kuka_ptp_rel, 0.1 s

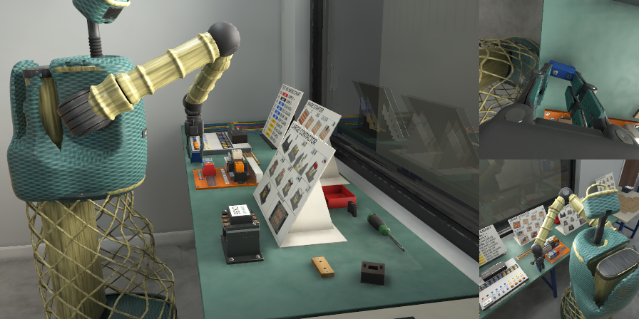R joints 117 -15 70 116 106 55 25, 334 309 52, -1 0 -100, 100 10 -1, 36. Torso joints 622. Base. Camera 671 -1631 565, -7 96 -27, 100 6 -3

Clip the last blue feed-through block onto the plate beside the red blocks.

PTP_REL {A1 0.38, A2 0.45, A3 0.62, A4 0.29, A5 0.46, A6 0.43, A7 -0.14}
GRIP(26.1)
